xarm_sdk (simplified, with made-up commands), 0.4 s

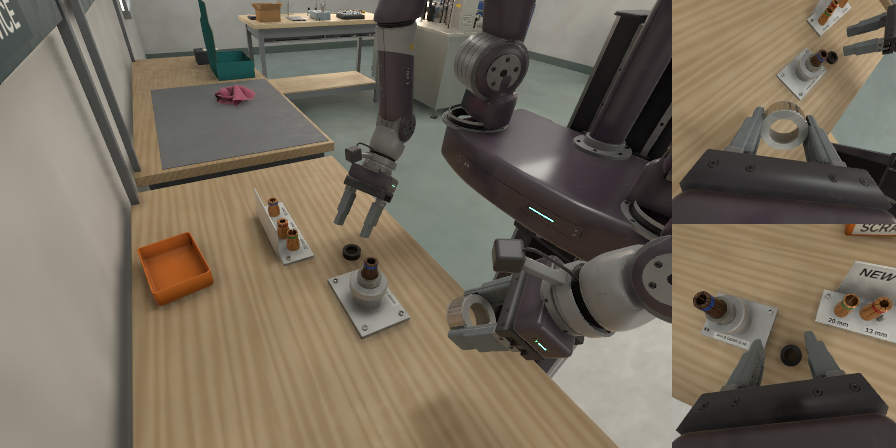R 334 -180 92, 52 27 -81, 47 -89 0, 56. L 332 145 177, 19 -57 -80, -81 -55 20, 54. Base. Camera 610 321 539, -34 -71 -61, -91 41 2
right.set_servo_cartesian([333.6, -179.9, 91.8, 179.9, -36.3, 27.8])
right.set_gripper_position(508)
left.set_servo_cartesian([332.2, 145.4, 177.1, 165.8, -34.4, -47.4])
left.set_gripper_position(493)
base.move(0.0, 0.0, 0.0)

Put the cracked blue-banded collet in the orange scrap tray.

right.set_servo_cartesian([349.2, -111.0, 134.6, 180.4, -39.2, 40.4])
right.set_gripper_position(432)
left.set_servo_cartesian([331.9, 145.8, 177.5, 165.9, -34.5, -47.4])
left.set_gripper_position(402)
base.move(-0.2, -0.1, 0.0)
